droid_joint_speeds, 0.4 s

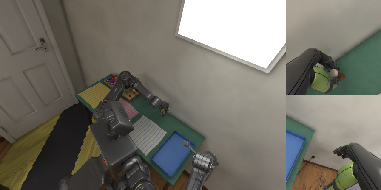R joints 30 119 3 118 114 -73 27, 338 -372 254, 0 0 -100, 100 0 0, 96, tips 15 -12 123, 21 106 124, 4 106 125, -13 107 122, -28 104 102. L joints 115 29 -102 112 -107 85 -82, 477 75 100, 0 -2 -100, -97 -23 0, 10, tips 14 -30 124, 24 -57 126, 6 -53 125, -11 -42 57, -22 -42 52. Torso joints 232. Base. Camera -120 -431 1076, 42 55 -72, 83 -56 5

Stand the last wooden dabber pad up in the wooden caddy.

[0.01, 0.00, -0.01, 0.00, 0.00, 0.00, 0.00, 0.00, 0.000, 0.000, 0.000, 0.000, 0.000, 0.000, 0.000, 0.000, 0.000, 0.000, 0.000, 0.000, 0.000, 0.000, 0.000, 0.08, 0.67, -0.04, 0.42, -0.02, 0.05, -0.12, 1.00, 0.002, -0.003, -0.001, 0.000, 0.000, 0.000, 0.000, 0.000, 0.000, 0.000, 0.000, 0.000, 0.000, 0.000, 0.000, 0.000, 0.000, 0.000, 0.000]
